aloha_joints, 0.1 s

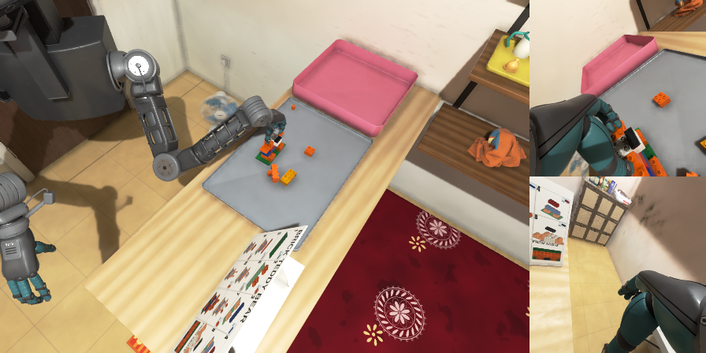R joints 96 15 -82 80 -119 84 -116, 636 10 1011, 0 0 -100, 100 0 0, 96, tips 15 -12 123, 21 106 124, 4 106 125, -13 107 122. L joints 45 2 66 118 -74 -96 26, 206 667 886, -1 -1 -100, 67 -75 0, 56, tips 16 -11 125, 23 -81 126, 7 -82 125, -10 -40 66. Torso joints 229. Base. Camera 950 424 1781, -53 16 -83, 21 98 5
[0.784, 0.042, 1.147, 2.052, -1.289, -1.672, 0.462, 0.58, 0.016, -0.011, 0.125, 0.023, -0.081, 0.126, 0.007, -0.082, 0.125, -0.010, -0.040, 0.066, 1.680, 0.270, -1.437, 1.392, -2.077, 1.463, -2.026, 1.00, 0.015, -0.012, 0.123, 0.021, 0.106, 0.124, 0.004, 0.106, 0.125, -0.013, 0.107, 0.122, 0.229, 0.000, 0.000, 0.000]

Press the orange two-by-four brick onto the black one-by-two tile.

[0.783, 0.041, 1.147, 2.052, -1.289, -1.671, 0.465, 0.78, 0.017, -0.002, 0.125, 0.023, -0.091, 0.126, 0.007, -0.091, 0.125, -0.010, -0.040, 0.066, 1.680, 0.270, -1.437, 1.392, -2.077, 1.463, -2.027, 1.00, 0.015, -0.012, 0.123, 0.021, 0.106, 0.124, 0.004, 0.106, 0.125, -0.013, 0.107, 0.122, 0.229, 0.000, 0.000, 0.000]
